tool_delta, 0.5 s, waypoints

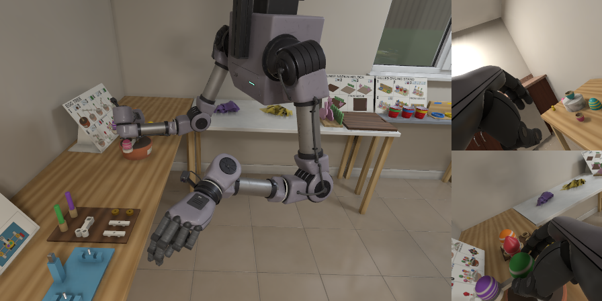R -450 510 1203, -59 58 56, 68 -1 73, 37, tips 15 20 125, 23 72 125, 5 72 125, -12 43 56, -28 40 51. L -107 438 364, -38 77 -51, 25 62 74, 41, tips 15 -19 124, 23 -75 126, 5 -74 125, -11 -40 66, -27 -38 59. Base. Camera 733, 2 48 88, 100 -4 0

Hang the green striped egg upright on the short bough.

R496500503500500500485t501515498i500494499m500492498r500500500l500500500 L500500500500500500501t500500500i500499500m500499500r500500500l500500500 B500500500
